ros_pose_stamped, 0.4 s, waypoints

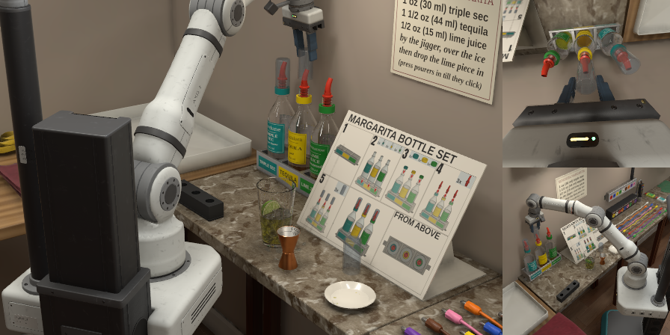R 727 -139 359, 14 -10 -99, 60 80 1, 39. Base. Camera -1195 -640 865, 88 30 -38, 32 -95 0
pose: {position: {x: 0.7275, y: -0.1387, z: 0.3593}, orientation: {x: 0.315, y: 0.945, z: -0.023, w: 0.082}}
gripper: {position: 0.0388}
base: {forward: 0.0000, left: 0.0000, turn_left: 0.000}

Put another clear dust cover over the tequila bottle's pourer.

pose: {position: {x: 0.7256, y: -0.1379, z: 0.3470}, orientation: {x: 0.315, y: 0.945, z: -0.022, w: 0.084}}
gripper: {position: 0.0375}
base: {forward: -0.0002, left: 0.0000, turn_left: 0.000}
